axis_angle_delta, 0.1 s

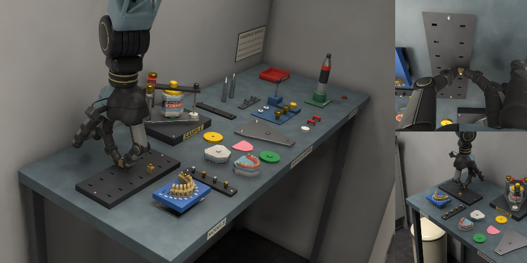R 649 375 43, 0 0 -100, 96 28 -1, 9, tips 0 -18 175, 30 113 166, 0 15 177, -30 111 168. Camera -159 841 589, 68 -57 -45, -60 -79 9

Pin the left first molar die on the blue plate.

position: 0.0 0.0 1.7; rotation: -0.01 0.00 -1.00 2.5; gripper: 0.0; thumb: 0.0 1.1 -0.4; index: 0.0 -0.8 0.5; middle: 0.0 -1.7 -0.7; ring: 0.0 -0.4 0.3
